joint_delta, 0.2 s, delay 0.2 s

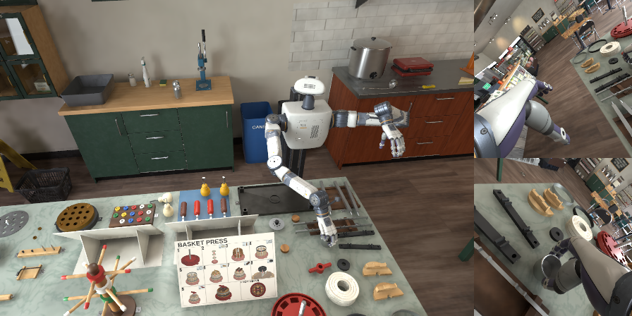R joints 76 9 -67 44 54 -58 19, 780 -70 42, 0 1 -100, 97 26 0, 47, tips 15 14 125, 24 77 125, 6 76 125, -9 40 60, -21 40 54. L joints 105 68 -64 121 72 -92 53, 500 300 351, 26 2 -97, -96 -8 -26, 96, tips 15 12 123, 21 -106 124, 4 -106 125, -13 -107 122, -28 -104 102. Torso joints 619. Base. Camera 1623 -580 1274, -78 6 -62, 10 99 -3

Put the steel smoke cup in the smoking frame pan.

R505505504507507491494485t502530493i499484497m500485496r500501498l500501498 L500500500500500500500500
